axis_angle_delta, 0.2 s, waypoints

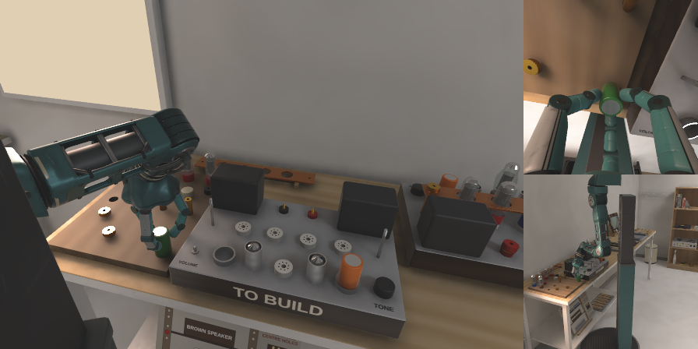R 245 -114 68, 1 0 -100, -69 -72 0, 31, tips 0 -24 153, 21 12 153, -21 12 153. Base. Camera -251 -203 497, 83 -19 -52, -21 -98 2

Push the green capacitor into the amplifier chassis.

position: 0.0 0.0 0.0; rotation: -0.21 0.18 -0.96 0.4; gripper: 1.3; thumb: 0.0 1.7 -0.9; index: -2.3 -1.3 -1.3; middle: 2.3 -1.3 -1.3
base: 0.0 0.0 0.0
